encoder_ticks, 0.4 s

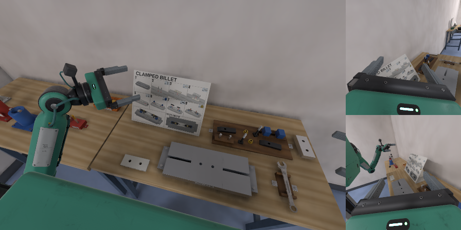R joints -5 32 40 122 -58 90 -47, 393 -360 1210, 33 94 -8, 94 -33 0, 110. L joints 3 35 18 137 -96 57 -41, 484 251 1256, 67 -73 -7, -70 -61 -37, 110. Torso joints 761. Base. Head 13 49. Camera 126 18 1549, 64 15 -75, 23 -97 0
1987,2413,2506,3437,1390,3069,1511,110,2081,2449,2254,3611,956,2698,1584,110,761,0,0,2048,2200,2601

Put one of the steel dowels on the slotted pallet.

1990,2414,2502,3434,1388,3068,1510,110,2084,2449,2251,3608,954,2698,1583,110,761,0,0,2048,2200,2601
